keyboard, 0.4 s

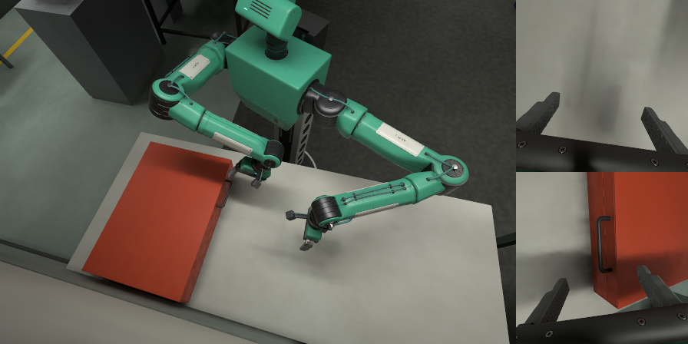R -97 925 435, -55 83 -3, -83 -55 9, 92. L 136 944 231, -15 99 -5, 25 8 96, 110. Base. Camera 1944, -3 89 45, 100 4 0

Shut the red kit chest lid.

R> d12 r28 w6 i1 q2 l2 z18
